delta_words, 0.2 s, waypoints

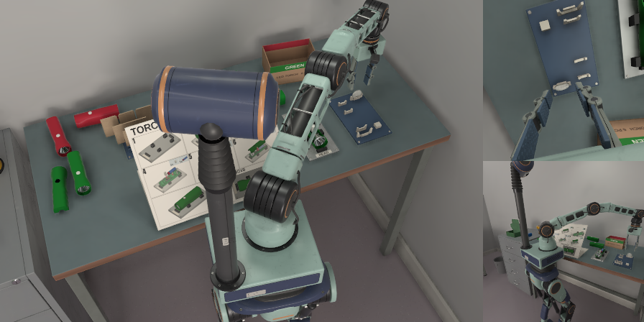R 366 1259 1324, -2 100 -1, -93 -2 -38, 50. Base. Camera 1355, -2 79 62, 100 3 0

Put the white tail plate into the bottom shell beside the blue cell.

R right 2 down 6 away 4 tipaway 1 tipright 1 B500500500
